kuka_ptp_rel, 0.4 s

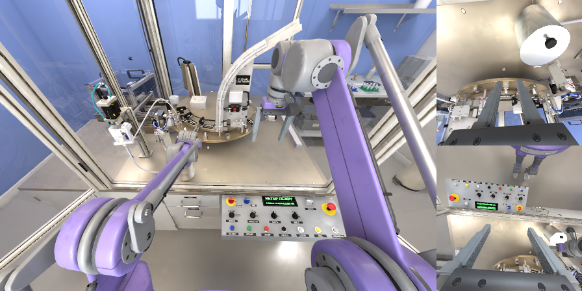R joints -3 9 56 0 85 3, 433 -156 491, 0 0 -100, 0 100 0, 80. L joints -5 19 110 -5 47 7, 651 135 235, 62 1 -78, -1 100 0, 32. Torso joints 328. Camera 40 2 815, 74 2 -68, 2 -100 0

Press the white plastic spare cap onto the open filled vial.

L: PTP_REL {A1 -1.72, A2 13.81, A3 9.97, A4 -4.32, A5 -8.39, A6 4.26}
